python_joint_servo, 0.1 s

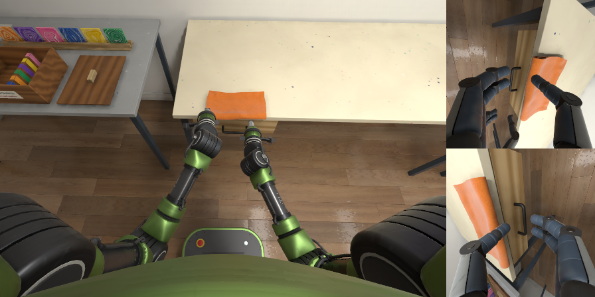R joints -22 -11 104 -58 -28 -121, 558 -112 826, 61 -2 -79, -79 2 -61, 34, tips 0 -26 145, 12 25 147, -12 26 147. L joints -28 -3 110 -41 -48 -138, 566 60 887, 50 2 -87, 87 4 50, 34, tips 0 26 145, 12 -25 146, -12 -25 147. Torso joints 617. Base. Head 0 63. Camera 95 0 1602, 45 0 -89, 0 -100 0
right.servo_j([-0.386, -0.198, 1.812, -1.004, -0.490, -2.104])
right.gripper.move(0.034)
right.move_thumb(0.000, -0.026, 0.145)
right.move_index(0.012, 0.025, 0.147)
right.move_middle(-0.012, 0.026, 0.147)
left.servo_j([-0.496, -0.058, 1.924, -0.713, -0.835, -2.414])
left.gripper.move(0.034)
left.move_thumb(0.000, 0.026, 0.145)
left.move_index(0.012, -0.025, 0.146)
left.move_middle(-0.012, -0.025, 0.147)
torso.move(0.617)
base.move(0.000, 0.000, 0.000)
head.move(0.001, 1.100)

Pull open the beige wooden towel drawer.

right.servo_j([-0.437, -0.165, 1.635, -1.473, -0.463, -1.614])
right.gripper.move(0.035)
right.move_thumb(0.000, -0.027, 0.145)
left.gripper.move(0.035)
